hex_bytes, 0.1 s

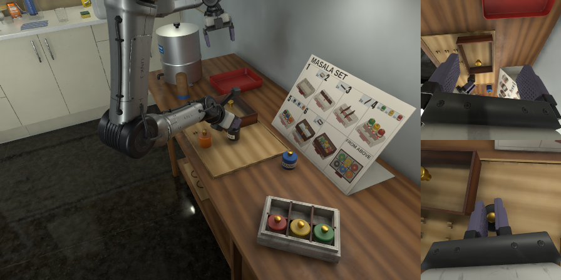R 52 599 877, 59 65 48, 63 0 -78, 15. L 16 420 1223, 14 99 -10, 97 -12 19, 94. Base. Camera 689, -4 61 79, 100 6 0

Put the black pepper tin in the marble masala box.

8568DA7887B77FD83CFFF800800800800800800000800800800
